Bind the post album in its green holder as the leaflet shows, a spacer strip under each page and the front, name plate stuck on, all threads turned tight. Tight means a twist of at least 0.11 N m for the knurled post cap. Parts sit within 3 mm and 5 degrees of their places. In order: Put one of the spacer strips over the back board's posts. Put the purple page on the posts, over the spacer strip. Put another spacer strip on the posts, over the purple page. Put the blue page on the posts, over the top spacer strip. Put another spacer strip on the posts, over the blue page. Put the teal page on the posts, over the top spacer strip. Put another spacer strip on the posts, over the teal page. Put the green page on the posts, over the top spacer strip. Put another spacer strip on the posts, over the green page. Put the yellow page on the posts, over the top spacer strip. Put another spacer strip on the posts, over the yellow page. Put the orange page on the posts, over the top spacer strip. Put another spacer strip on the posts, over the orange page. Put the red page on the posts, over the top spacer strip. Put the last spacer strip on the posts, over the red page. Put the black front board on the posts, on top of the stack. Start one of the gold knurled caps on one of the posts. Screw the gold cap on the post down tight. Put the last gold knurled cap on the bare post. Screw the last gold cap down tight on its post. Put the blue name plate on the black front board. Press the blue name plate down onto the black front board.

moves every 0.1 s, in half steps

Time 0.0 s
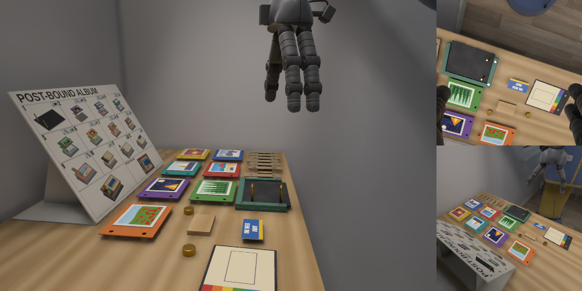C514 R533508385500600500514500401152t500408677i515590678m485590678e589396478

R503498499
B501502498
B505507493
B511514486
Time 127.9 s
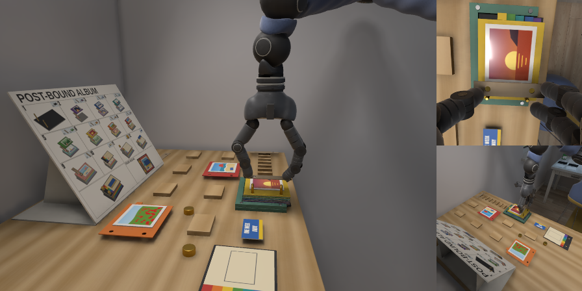C514 R530551408500600500599500487069t500454677i515551678m485540677e608434475

R495498478
R494500473501502498500
R494500475
R497500483
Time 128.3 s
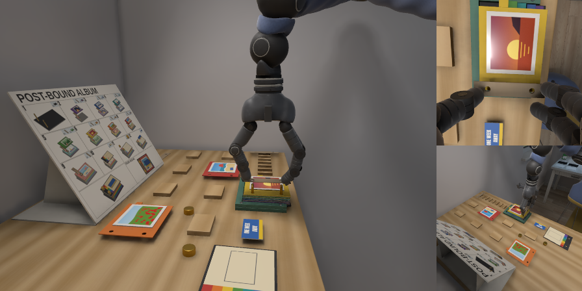C514 R528551403501600500599499487069t500454677i515551678m485540677e603433473

R500502491
R502504496
R501506498
R501506498
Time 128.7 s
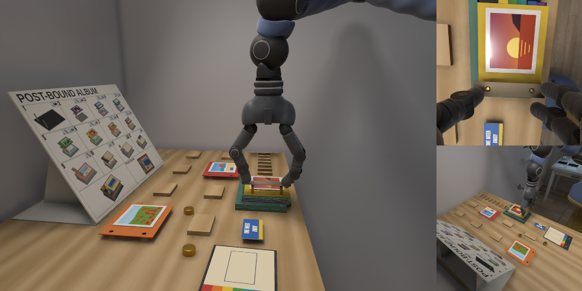C514 R528553403501600500599499487069t500454677i515551678m485540677e602434473

R500506496
R502506496
R502506496
R501512498
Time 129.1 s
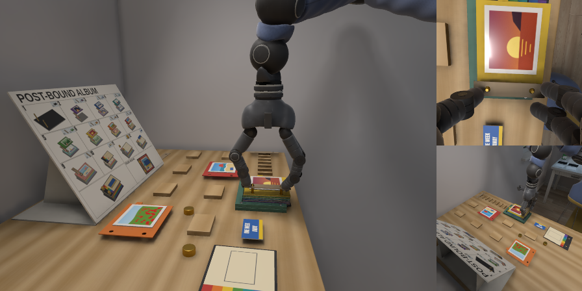C514 R528555403501600500599499487069t500454677i515551678m485540677e602435474

R501520498e495510502
R501518498
hold
R502500496
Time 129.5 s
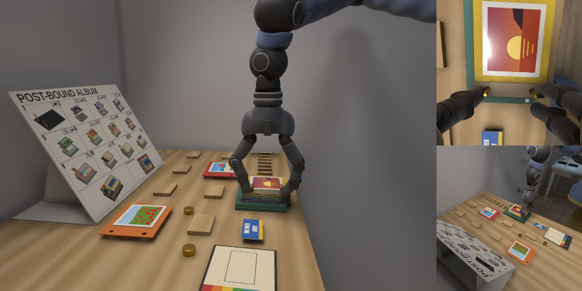C514 R528558403501600500599499487069t500454677i515551678m485540677e600436474

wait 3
Rt500505499i500492500
Rt500502500i500497500
Rt500499500i500501500m500501501
Rt500497500i500502500m500502501
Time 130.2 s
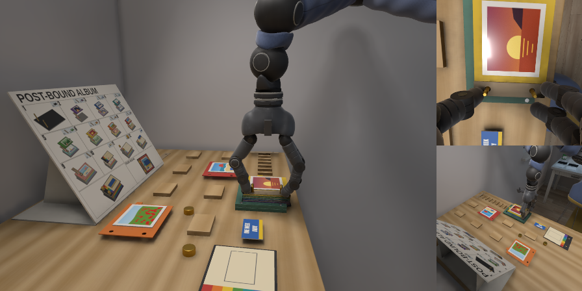C514 R528558403501600500599499487069t500454677i515551678m485540677e600436474

Rt500496500i500504500m500504501
Rt500496500i500503500m500504501
Rt500497500i500500499
Ri500498500
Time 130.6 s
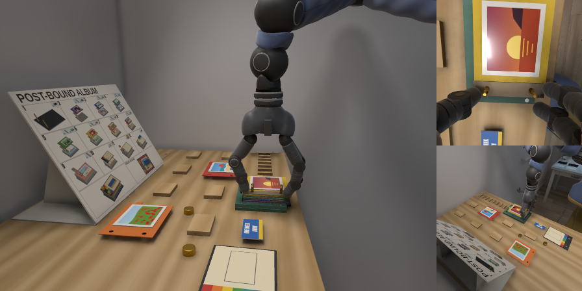C514 R528558403501600500599499487077t500450677i515553678m485545679e600436474

Rt500498500
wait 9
Rt500500501
hold
hold
hold
hold
hold
hold
Rt500500499
hold
hold
hold
hold
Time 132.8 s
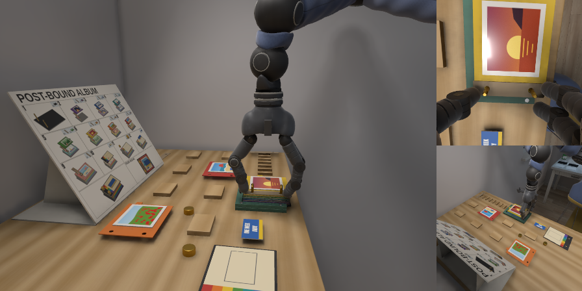C514 R528558403501600500599499487077t500449676i515552678m485545679e600436474

R501494498
R501474498
R497454497t500499500m500503500
R478442490t500498500m500505500
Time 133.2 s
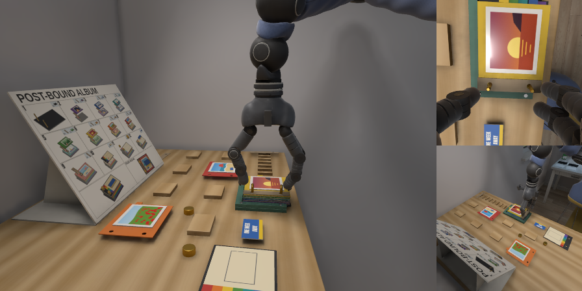C514 R528552403500600500599500487078t500449676i515552678m485546679e602434474

R456442485m500506500
R429458477t500498500e448468470
R411478473m500503500e428478466
R401492471e418490463
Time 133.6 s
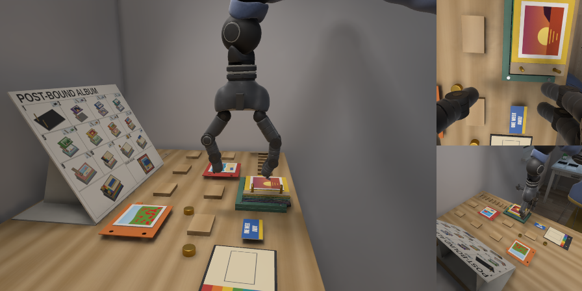C514 R514545399501600500599499487082t500447676i515552678m485551679e591427467

R401496471e420496464
R404496470501500503500m500501500
R404496470
R402498469
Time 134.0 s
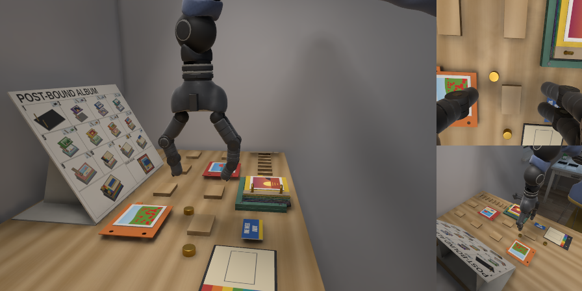C514 R490545392501600500599499487083t500447676i515552678m485552679e573426458

R402500469e426502456
R403504472
R407510474
R421526476
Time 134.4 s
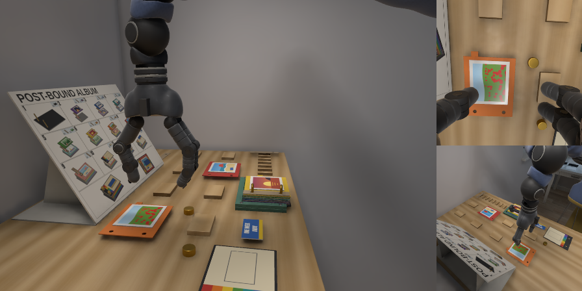C514 R470547386501600500599499487083t500447676i515552678m485552679e556427447

R436538480
R457542488
R475536491500498504500
R492520494
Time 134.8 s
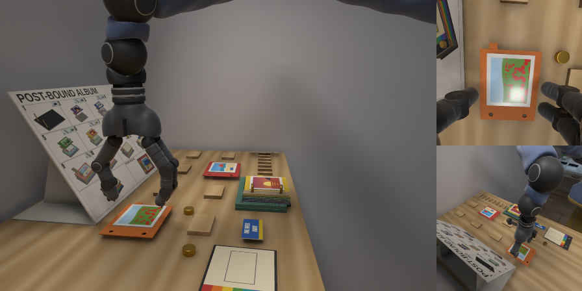C514 R461555384501600500599499487083t500447676i515552678m485552679e547433442

hold
hold
hold
hold
R501500498
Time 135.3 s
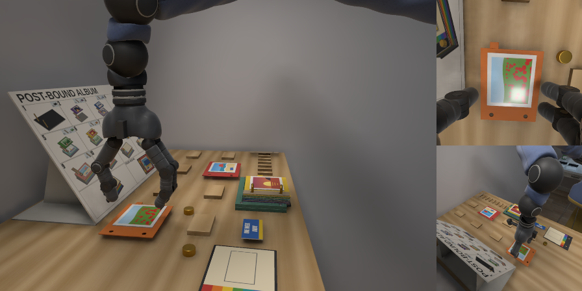C514 R461555384500600500599500487083t500447676i515552678m485552679e547433443

hold
hold
hold
R504510495
R505522494
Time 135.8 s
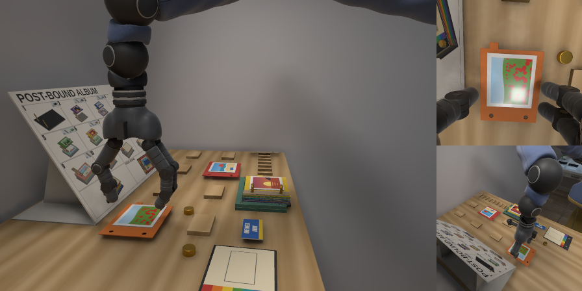C514 R461556384500600500599500487083t500447676i515552678m485552679e546434443

R505530494e491516500
R504530495
R502524496
R501518498
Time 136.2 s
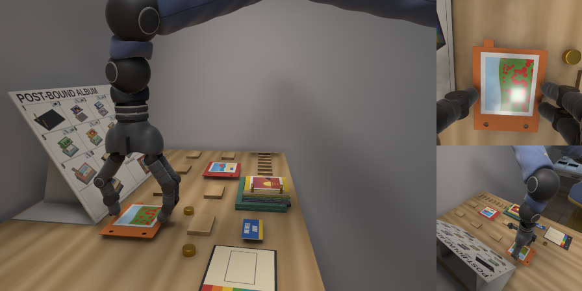C514 R462563383500600500599500487083t500447676i515552678m485552679e545437443

hold
hold
Rt500499500
hold
Rt500504501i500496500m500496500
